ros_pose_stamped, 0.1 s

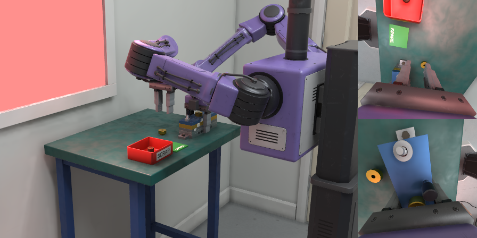R 464 -127 14, 0 0 -100, -100 -5 0, 61. L 508 21 111, 0 0 -100, 100 5 0, 36. Base. Camera -453 1236 538, 57 -77 -29, -80 -60 1
right_pose: {position: {x: 0.4642, y: -0.1271, z: 0.0142}, orientation: {x: 0.723, y: -0.690, z: -0.001, w: 0.001}}
right_gripper: {position: 0.0605}
left_pose: {position: {x: 0.5081, y: 0.0210, z: 0.1113}, orientation: {x: -0.690, y: -0.724, z: 0.000, w: 0.000}}
left_gripper: {position: 0.0357}
base: {forward: 0.0000, left: 0.0000, turn_left: 0.000}

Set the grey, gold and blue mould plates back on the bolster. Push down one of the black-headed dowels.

right_pose: {position: {x: 0.4628, y: -0.1268, z: 0.0217}, orientation: {x: 0.723, y: -0.690, z: 0.001, w: 0.000}}
right_gripper: {position: 0.0504}
left_pose: {position: {x: 0.5061, y: 0.0216, z: 0.1128}, orientation: {x: -0.690, y: -0.724, z: -0.001, w: -0.001}}
